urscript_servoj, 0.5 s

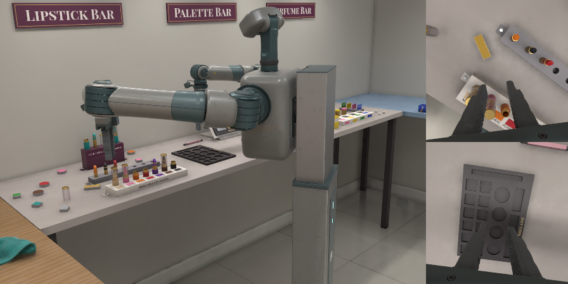R joints 90 65 -82 123 -85 97 -96, 484 -348 138, 0 1 -100, -43 -90 0, 36. L joints 99 31 -98 91 -82 87 78, 652 156 129, -1 0 -100, 32 -95 0, 36. Torso joints 685. Base. Camera -384 1532 622, 38 -89 -26, -92 -39 -3
servoj([1.5792, 1.1422, -1.4341, 2.1544, -1.4851, 1.6853, -1.6779]) # right
rq_move(183) # right
servoj([1.7275, 0.5354, -1.7102, 1.5872, -1.4338, 1.5125, 1.3657]) # left
rq_move(184) # left
set_torso([0.685])
set_base([0.000, 0.000, 0.0000])

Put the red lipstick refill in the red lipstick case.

servoj([1.5799, 1.1421, -1.4345, 2.1576, -1.4860, 1.6876, -1.6737]) # right
servoj([1.6836, 0.2595, -1.6954, 1.2594, -1.4427, 1.5074, 1.3303]) # left
set_base([0.000, 0.000, 0.0002])
